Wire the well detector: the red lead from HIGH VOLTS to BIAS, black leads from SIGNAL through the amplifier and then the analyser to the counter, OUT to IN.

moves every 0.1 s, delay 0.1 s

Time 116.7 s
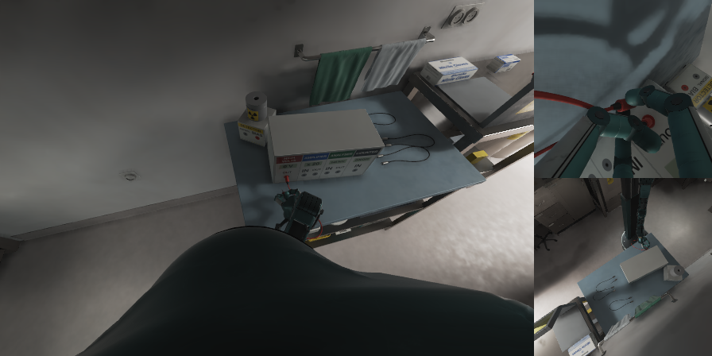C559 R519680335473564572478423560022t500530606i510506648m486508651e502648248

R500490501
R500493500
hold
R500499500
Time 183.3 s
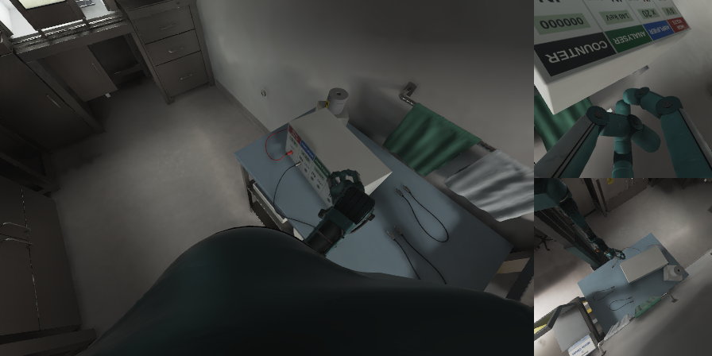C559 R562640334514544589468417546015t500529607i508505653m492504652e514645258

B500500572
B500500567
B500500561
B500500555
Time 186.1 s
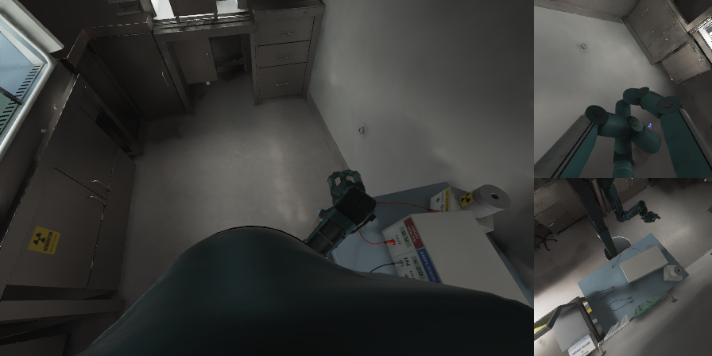C559 R562640334514544589468417546015t500529607i508505653m492504652e516645254

B571500501
Rt500500498 B570500501
B568500501
B565500500
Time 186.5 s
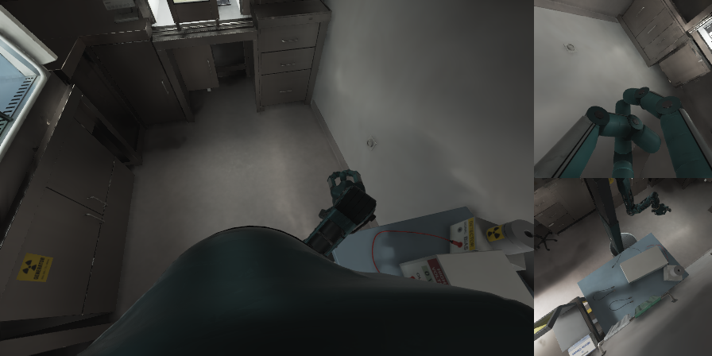C559 R562640334514544589468417546015t500529605i508505653m492504652e515645258

B561500500
B558500500
Rt500500501 B554500500
Rt500500502 B549500500
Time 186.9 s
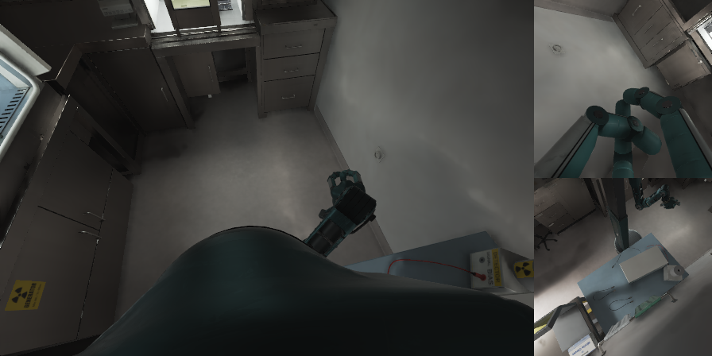C559 R562640334514544589468417546015t500529605i508505653m492504652e515645258

B544500501
B538500501
B532500500
Rt500500498 B526500500
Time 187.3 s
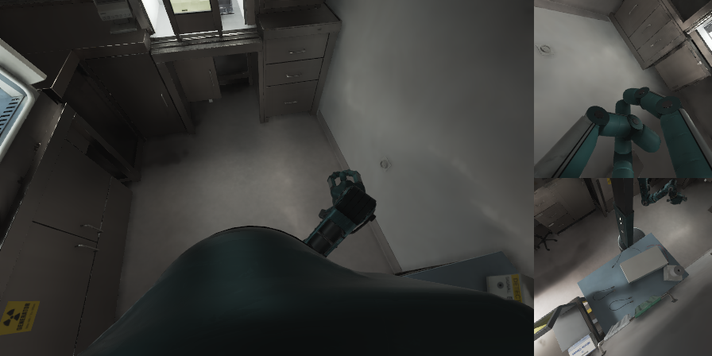C559 R563640334514544588468417547015t500529607i508505653m492504652e515645257

B520500500
B514500500
B507500500
B502500498
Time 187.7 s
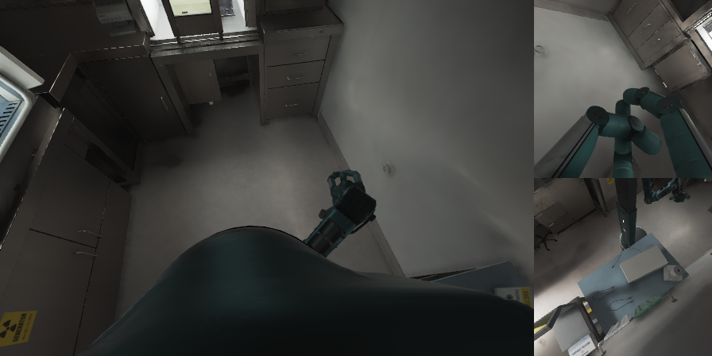C559 R563640334514544588468417547015t500529605i508505653m492504652e515645257

Rt500500501 B499500493
Rt500500502 B499500486
B500500479
B500500472
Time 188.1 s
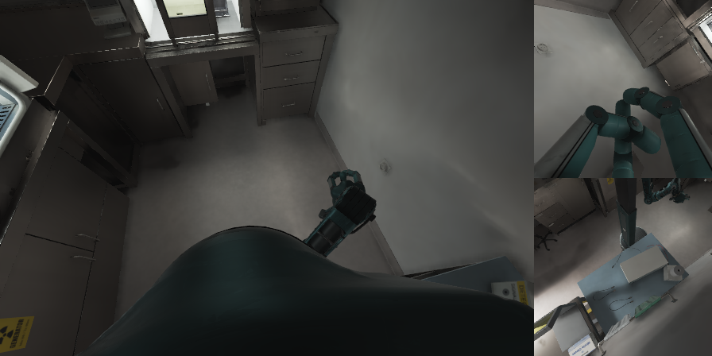C559 R562640334514544589468417546015t500529607i508505653m492504652e514645258

R500500501 B500500466
Rt500500498 B500500460
R501499499 B500500454
R501500499 B500500448
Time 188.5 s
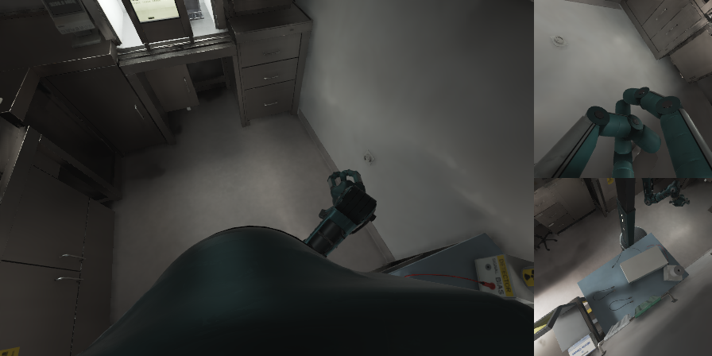C559 R563639334514544589468417546015t500529605i508505653m492504652e515645258

B500500443
B500500439
Rt500500501 B500500434
Rt500500502 B500500430
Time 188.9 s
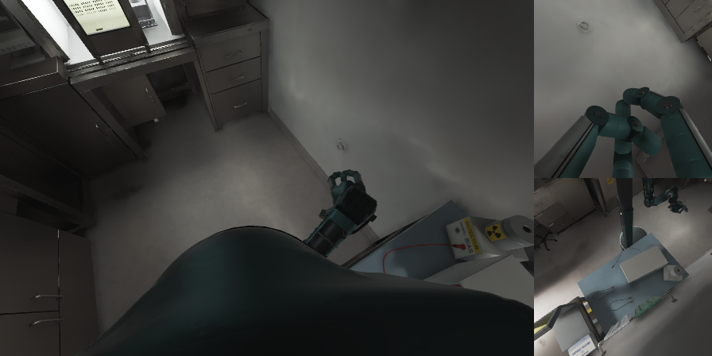C559 R563640334514544589468417546015t500529605i508505653m492504652e514645258

B500500427
B500500424
B500500421
Rt500500498 B500500419
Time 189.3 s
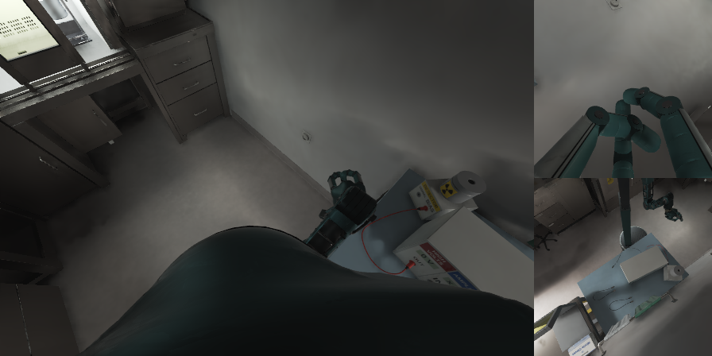C559 R563640334514544589468417546015t500529607i508505653m492504652e515645258

B500500417
B500500416
R501500499 B500500416
Rt500500501 B500500417
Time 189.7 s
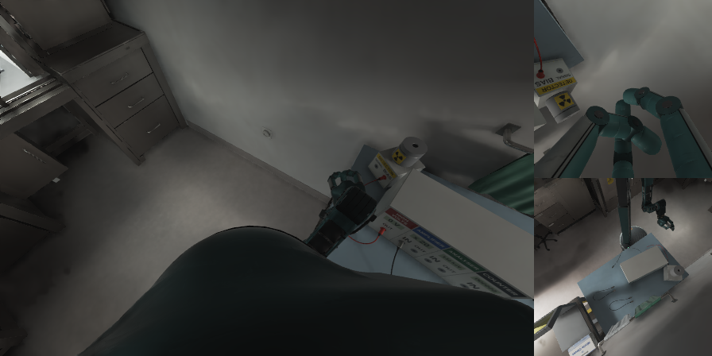C559 R563640334514544589468417546015t500529605i508505653m492504652e515645258

B500500417
Rt500500502 B500500418
B500500420
B500500424
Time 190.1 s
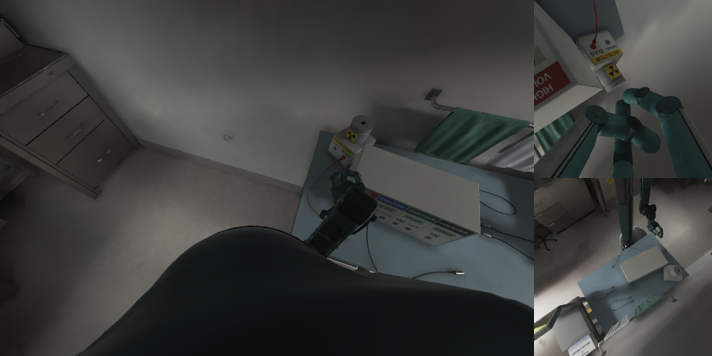C559 R563640334514544589468417546015t500529607i508505653m492504652e515645258

B500500426
Rt500500498 B500500429
B500500433
R499499501 B500500438
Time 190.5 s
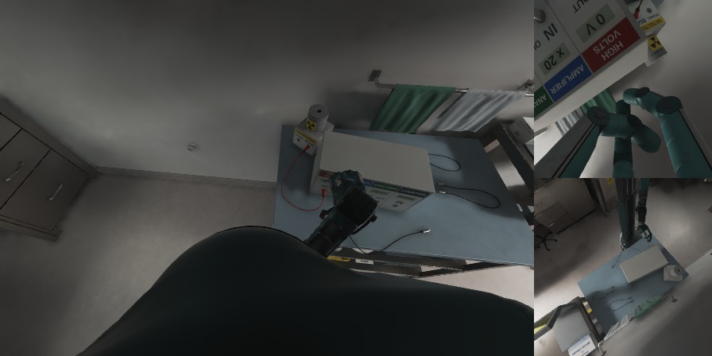C559 R563640334514544589468417546015t500529605i508505653m492504652e515645258

B500500443
B500500449
Rt500500501 B500500454
Rt500500502 B500500459
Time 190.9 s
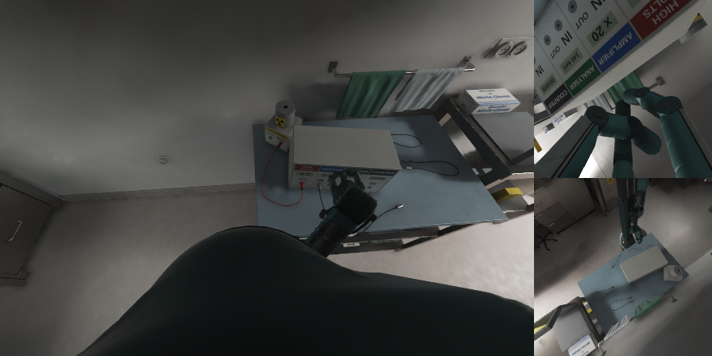C559 R563639334514544589468417546015t500529605i508505653m492504652e515645258

B500500465
B500500472
R499500500 B500500479
Rt500500498 B500500485
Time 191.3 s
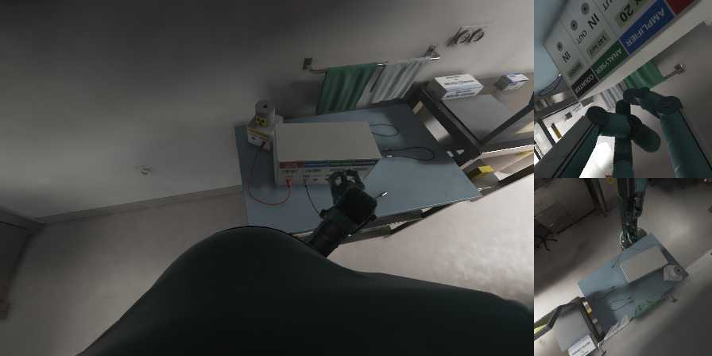C559 R563639334514544589468417546015t500529607i508505653m492504652e515645258

B500500492
R499500500 B503500498
B512500500
B522500500
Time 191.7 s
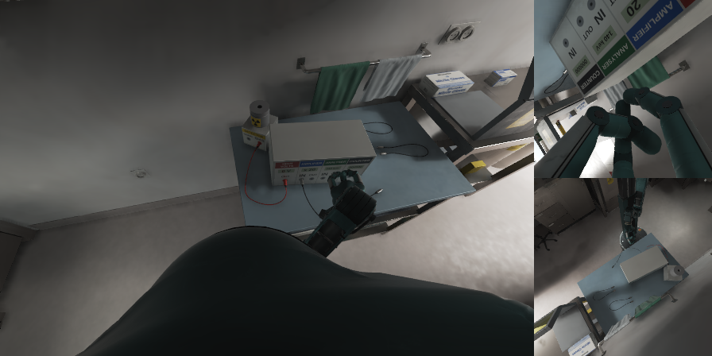C559 R562639334514544589468417546015t500529605i508505653m492504652e514645259

Rt500500501 B523500500
R499502505t500500502 B514500501
hold
hold
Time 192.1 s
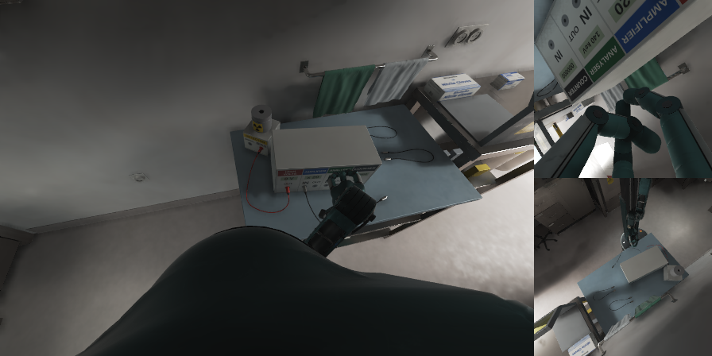C560 R563640333514545588468418547015t500529606i508505653m492504652e515645255

hold
Rt500500498
hold
hold
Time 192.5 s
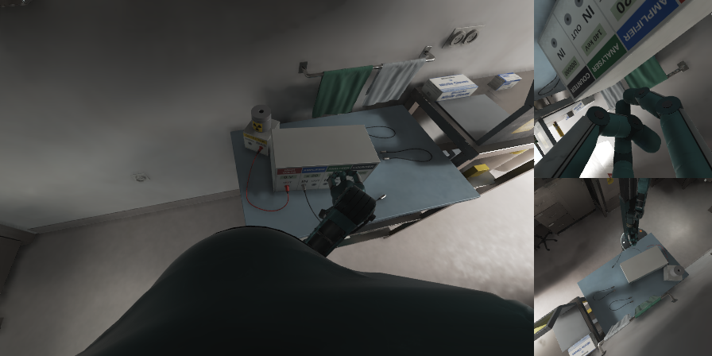C559 R562639334514544589468417546015t500529605i508505653m492504652e515645258

hold
hold
Rt500500501
Rt500500502
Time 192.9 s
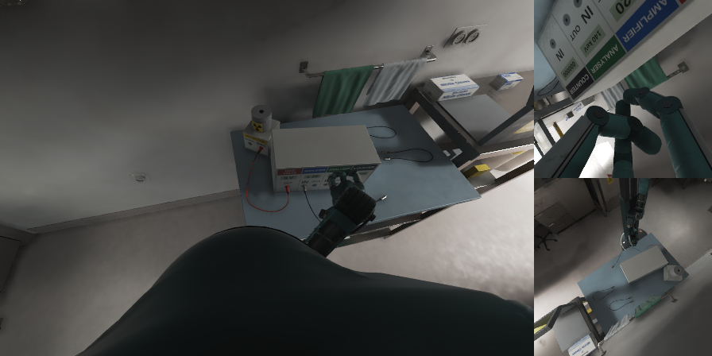C559 R562639334514544589468417546015t500529605i508505653m492504652e514645259

R500504502e500503500
R500510501e500510500
R500517500e500517500
R500522499t500500498e499521499
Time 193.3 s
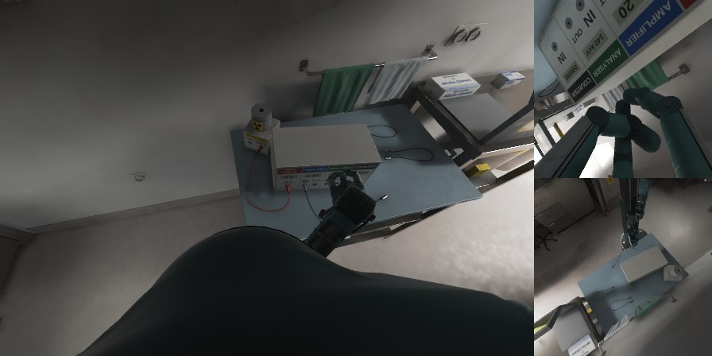C559 R562640334514544589468417546015t500529607i508505653m492504652e514644258

R500525499e497522498
R500525500e498521498
R499522501e499520499
R499519500e500520500
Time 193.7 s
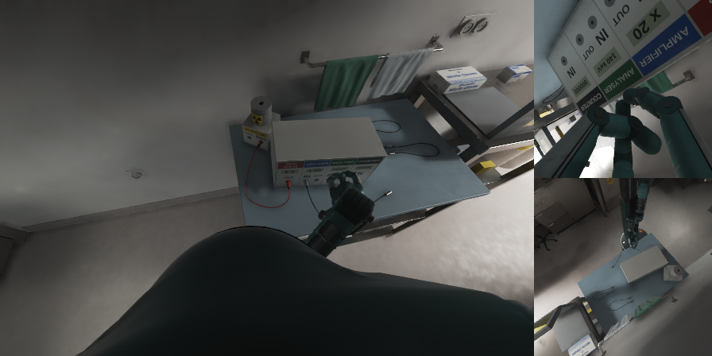C559 R562642334514544589468417546015t500529605i508505653m492504652e514646257

R500518500t500500501e501520501
R501519500t500500502e501520501
R500520500e500520500
R500520500e500520500
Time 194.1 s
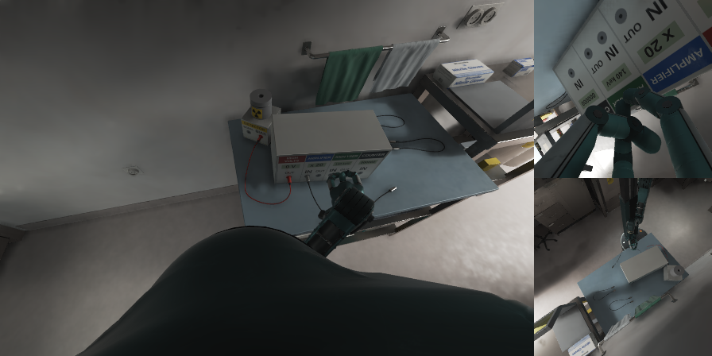C559 R562641334514544589468417546015t500529606i508505653m492504652e514646257

R500519500e501520501
R500514500t500500498e503519503
R500507500e503512503
hold
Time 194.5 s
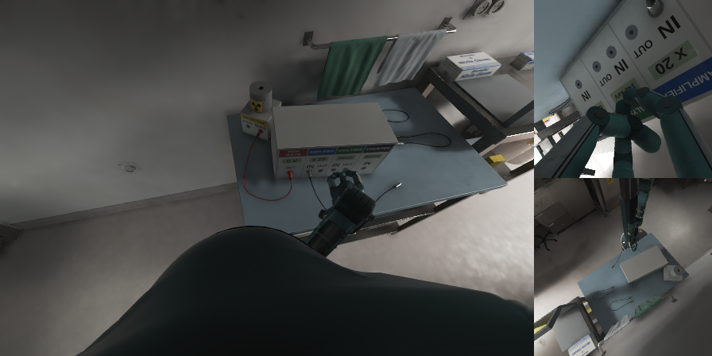C559 R562640334514544589468417546015t500529605i508505653m492504652e515645258

hold
hold
Rt500500501
Rt500500502i504502500m496502500
Ri509505500m491505500
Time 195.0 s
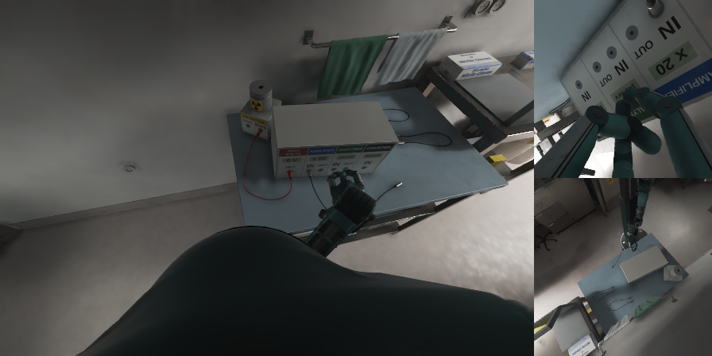C559 R562640334514544589468417546016t500529606i508505653m492505652e515645258

Ri509505499m491505499
Ri510506500m490506500
Rt500500498
Ri504502500
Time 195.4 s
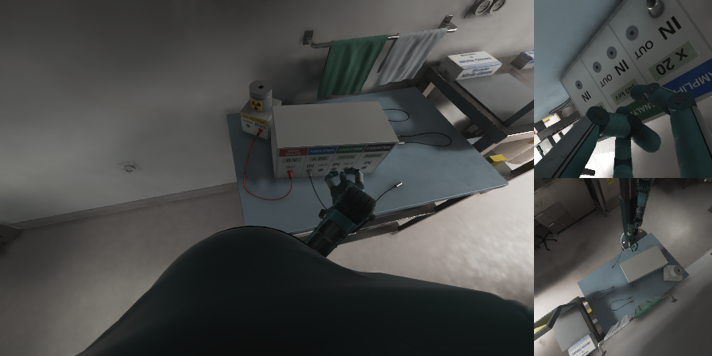C559 R562640334514544589468417546032t500529606i519511652m481511652e515645258

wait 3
Rt500500501
Rt500500502
hold
hold
R507509495500507503500
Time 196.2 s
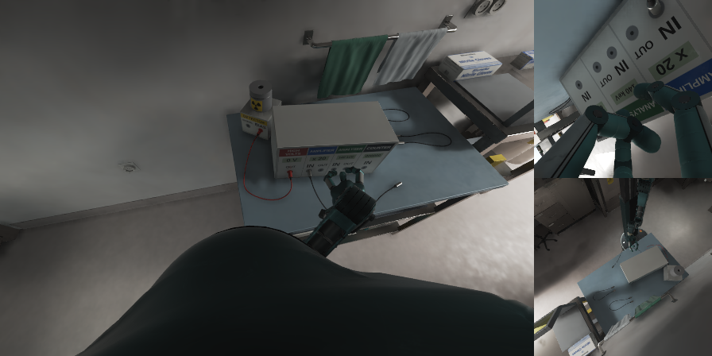C559 R562640334514544589468417546035t500530607i520512652m480512652e515645258

R514517491500514507500
R519519493501516508500
R523518496501517507500
R527517499500517507500
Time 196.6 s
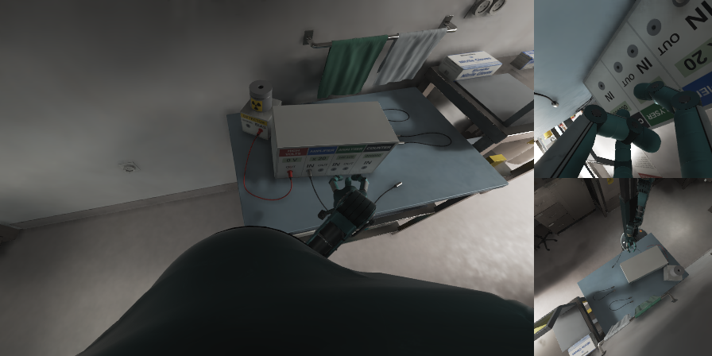C559 R573648331532546583491414551035t500529607i520512652m480512652e513646256

R530516502500517507500
R533515505500517507500
R535514507500517506500
R537512508499517506500
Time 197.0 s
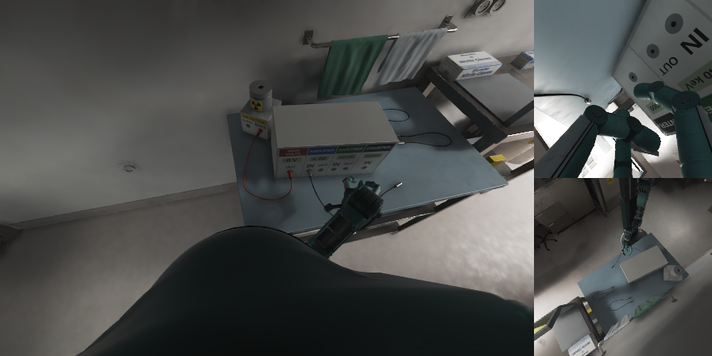C559 R586654333545549574511414550035t500530607i520512652m480512652e519644261

R538511509499516507500
R539510510500517507500
R539510510500517506500
R538508510499517506500
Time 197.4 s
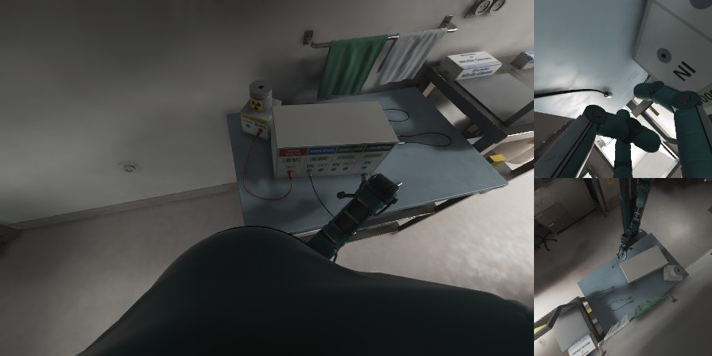C559 R603659337557555561532417545035t500529607i520512652m480512652e530638270

R537506509499517506500
R534505508499516506500
R529504506499514506500
R523503504499512505500
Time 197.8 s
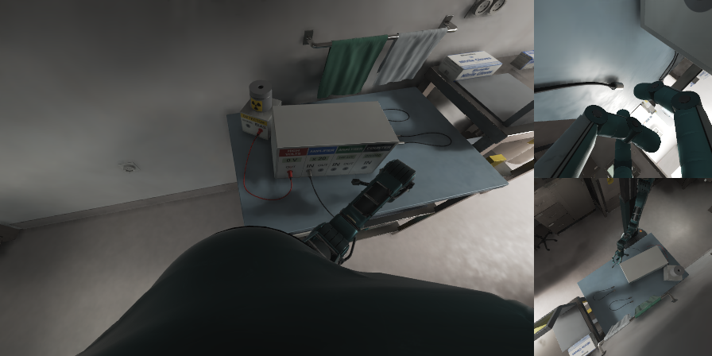C559 R619662340564562545549421537035t500530607i520512652m480512652e541628279

R518502502499510504500
R510501501
hold
R499500500500500500500
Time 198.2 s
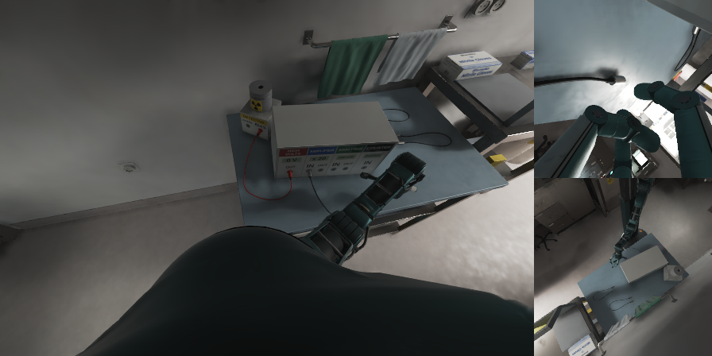C559 R624663341566564539556424533035t500529607i520512652m480512652e546623282

hold
R500500501
R504504503
R507509505500501500500
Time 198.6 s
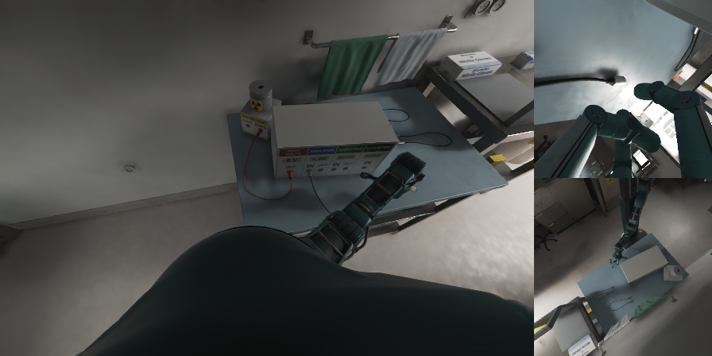C559 R624664342566564539556424533035t500530607i520512652m480512652e546622283

R508511505
R508511505500501500500
R505512503
R502513501
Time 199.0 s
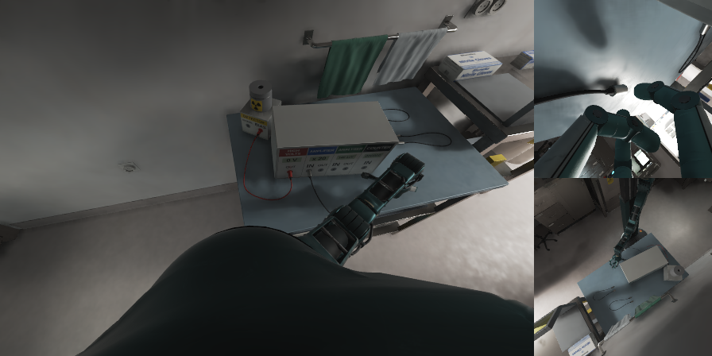C559 R628669343567565537556424532035t500529607i520512652m480512652e549619285

R500511500
R499508499
R499506499
R500504500
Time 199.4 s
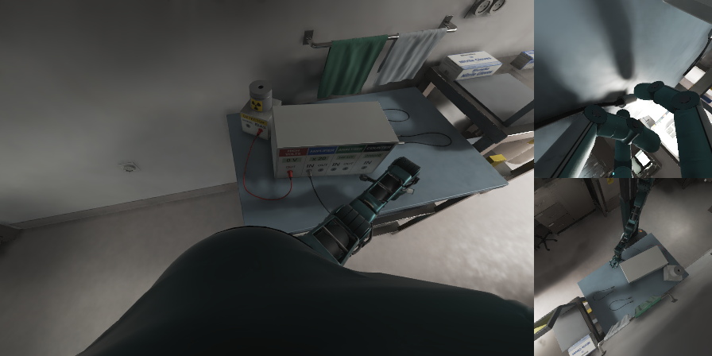C559 R628673343567564538556424532035t500530606i520512652m480512652e549619285

hold
hold
Ri491495500m509495500
Ri482490491m518490491
Ri482489490m518489490
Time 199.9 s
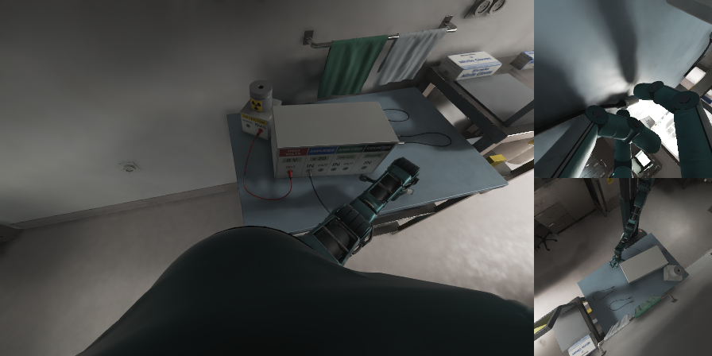C559 R628672344567564538556424532025t500530606i514508652m486508651e549619285

Ri482490489m518490489
Ri483490488m517490488
hold
Ri483490488
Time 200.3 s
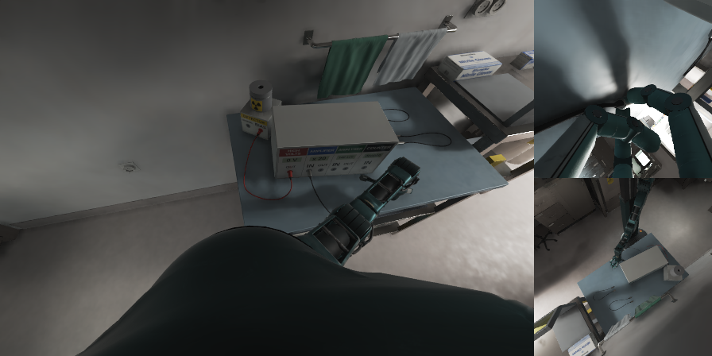C559 R628672344567564538556423532021t500529607i512507649m488507649e549619285

hold
hold
hold
R499498499
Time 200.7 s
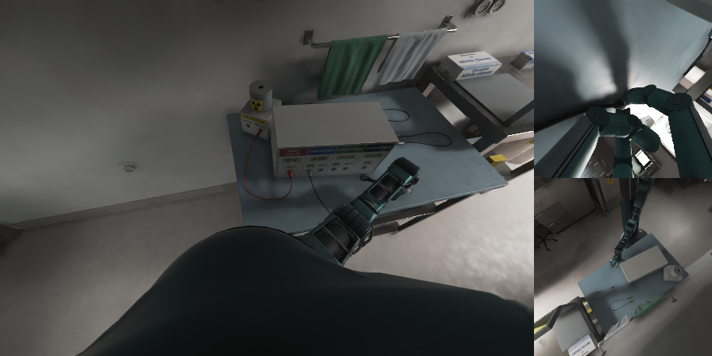C559 R628672344567564538556423532021t500529607i512507649m488507649e549619285

R499493499
R500487500
R500485501
R500485501
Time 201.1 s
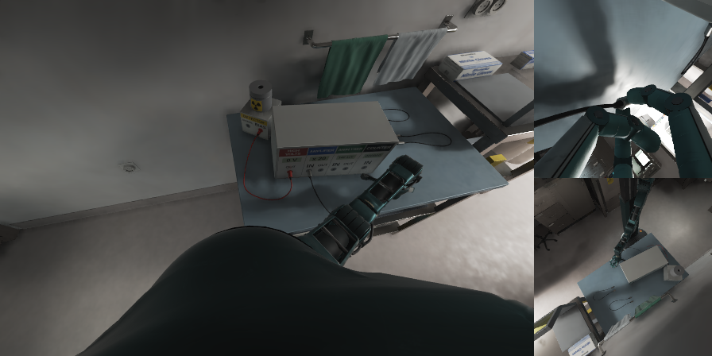C559 R628667343566565538556424532021t500530607i512507649m488507649e549619285

R500486500
R500490500
R500494500
R500497500
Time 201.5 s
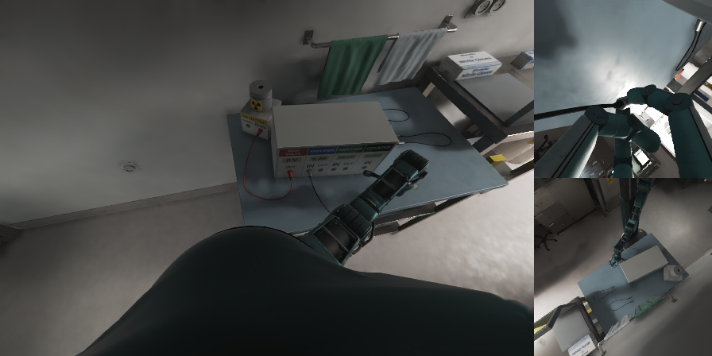C559 R628664343566565538556424532021t500529607i512507649m488507649e549619285

hold
hold
hold
R487490496503498496500
R473481491506495493500
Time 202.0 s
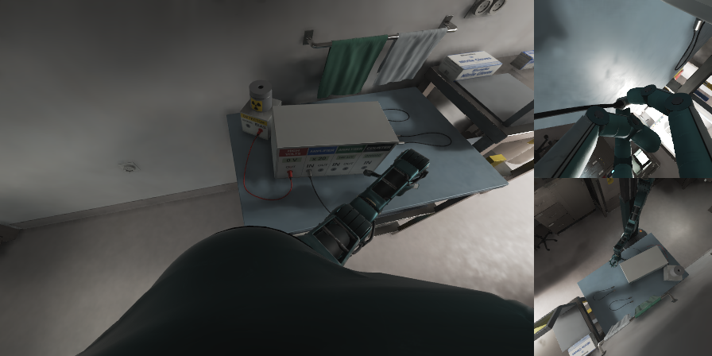C559 R625662343567562539554422531021t500530607i512507649m488507649e546622283

R462477487506494492500
R456477486506495492500
R452479488504497493500
R451482491503498494500
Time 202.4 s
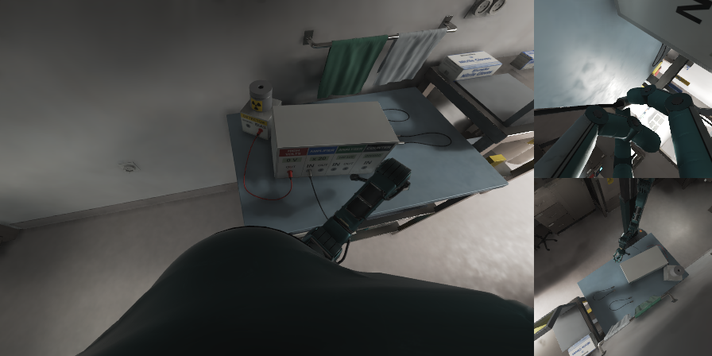C559 R607652338571551549543414528021t500529607i512507649m488507649e531636274

R450485496503499492500
R449488501504500489500
R448489502505499488500
R448488500506498488500
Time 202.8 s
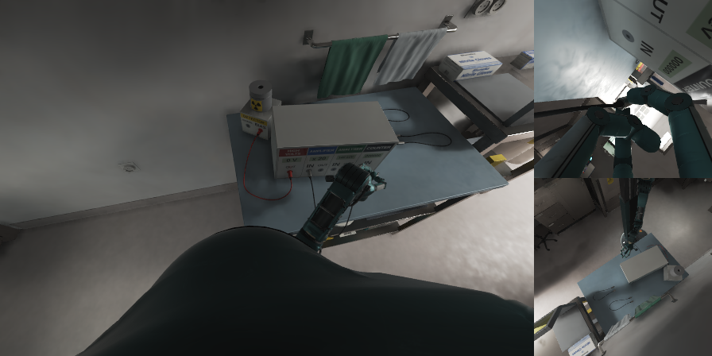C559 R585645337576537553529407523021t500529607i512507649m488507649e515644265

R450486496507497489500
R451486494508496489500
R450492497506497491500
R449499501503498493500
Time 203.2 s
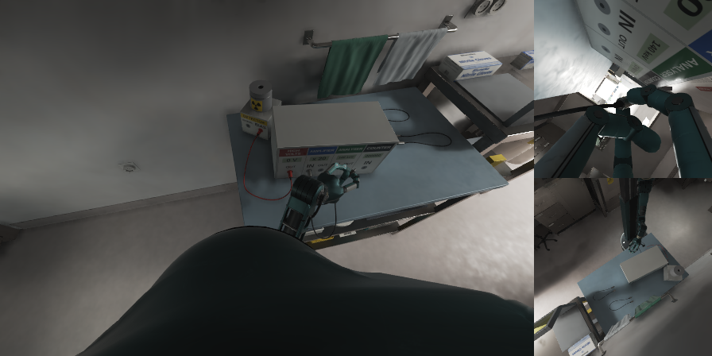C559 R563640335578520559514402514021t500530607i512507649m488507649e502648252

R448502501502498494500
R448501500503497494500
R448501500503496494500
R448501501503496496500
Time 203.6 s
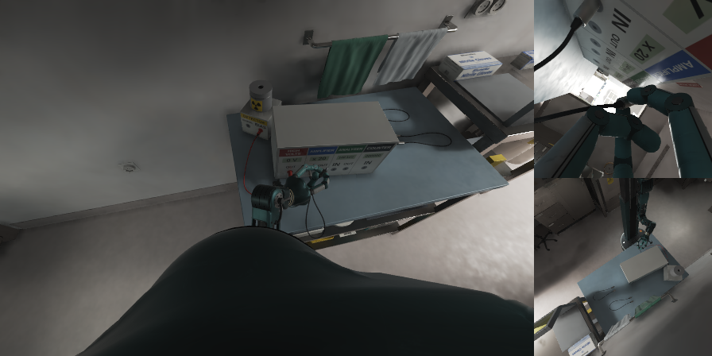C559 R540640335577510563504401511021t500529607i512507649m488507649e500648243

R448500501503496497500
R448500501504496498500
R448505503503496499500
R449509506502495500500
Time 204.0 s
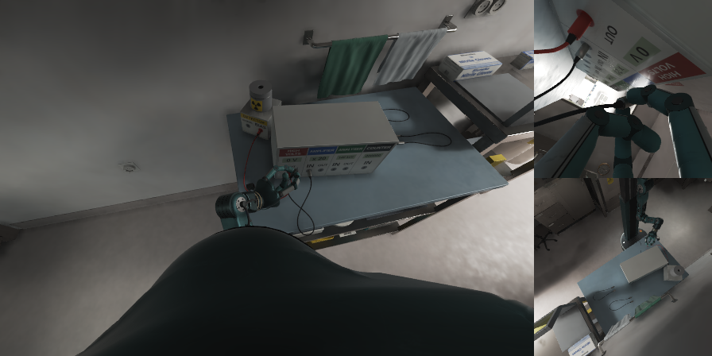C559 R517640335574504567501400506021t500530607i512507649m488507649e500648243

R450511508501494501500
R453512506501495501500
R463508501500496502500
R475502496499498502500
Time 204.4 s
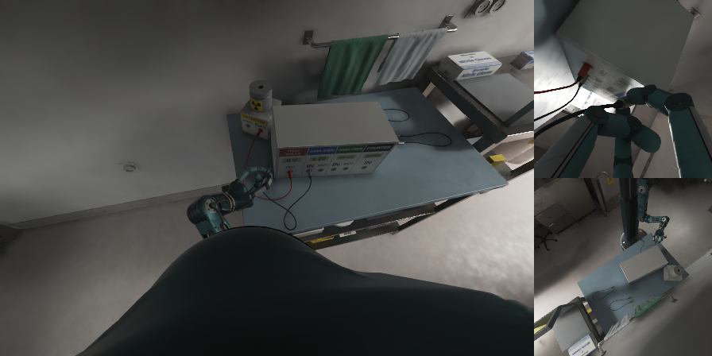C559 R497645337569504572502400504021t500529607i512507649m488507649e496648248

R486497491499501502500
R492494489498503502500
R495492488498503502500
R495492489498503502500
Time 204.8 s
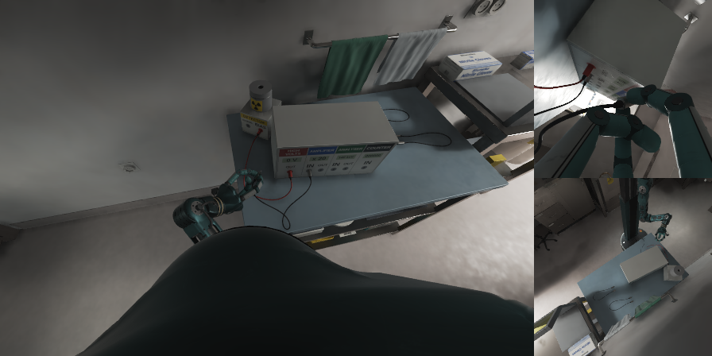C559 R492642332571508570505400507021t500529607i512507649m488507649e494648249

R497496493499502502500
hold
hold
R500500500
R499500501
